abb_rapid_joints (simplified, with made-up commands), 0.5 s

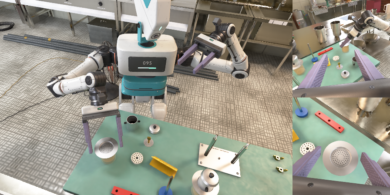R joints 79 41 -53 106 -120 92 41, 593 -180 91, 63 13 -76, 21 -98 0, 104. L joints 77 68 -11 132 -69 74 24, 351 151 302, 59 -73 -34, -77 -63 2, 70. Torso joints 193. Base. Camera 951 -73 699, -72 7 -69, 5 100 5
T_ROB_R: MoveAbsJ [79.1,41.0,-52.8,106.0,-120.0,92.2,41.2], v10, fine, tool0;
T_ROB_R: g_MoveTo 103.9;
T_ROB_L: MoveAbsJ [76.6,68.5,-11.3,131.6,-69.0,74.1,24.0], v10, fine, tool0;
T_ROB_L: g_MoveTo 69.8;
Set_torso [193.4];
Set_base [0.0,0.0,0.0];

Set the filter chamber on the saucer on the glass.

T_ROB_R: MoveAbsJ [81.3,42.5,-51.5,107.8,-118.7,96.2,44.0], v60, fine, tool0;
T_ROB_L: MoveAbsJ [82.9,58.6,-25.4,134.2,-78.6,77.1,30.6], v150, fine, tool0;
